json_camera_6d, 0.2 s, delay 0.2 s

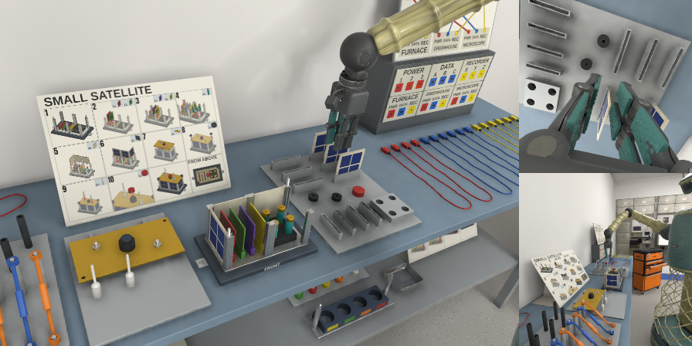R 204 -86 1105, -9 81 57, -48 -54 69, 24. Camera 1518, 9 -81 -57
{"arm": {"position": [0.204, -0.086, 1.105], "rotation": [-0.875, 0.207, -0.439, -0.475, -0.543, 0.693], "gripper": 0.024}}

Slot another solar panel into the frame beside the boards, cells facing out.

{"arm": {"position": [0.259, -0.101, 1.161], "rotation": [-0.875, 0.209, -0.436, -0.475, -0.542, 0.693], "gripper": 0.024}}
